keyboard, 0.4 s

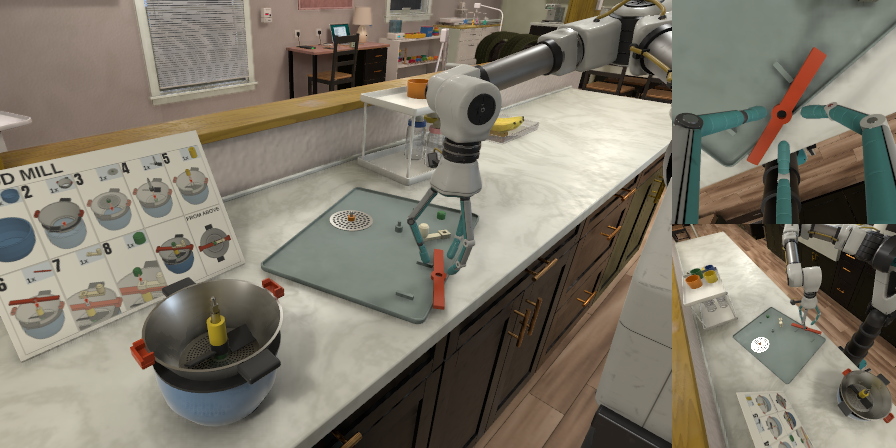R 210 450 686, 0 100 0, 98 0 -20, 46, tips 0 -30 200, 26 15 199, -26 14 200. Base. Camera 504, 1 48 88, 100 -2 0

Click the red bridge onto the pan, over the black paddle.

> a1
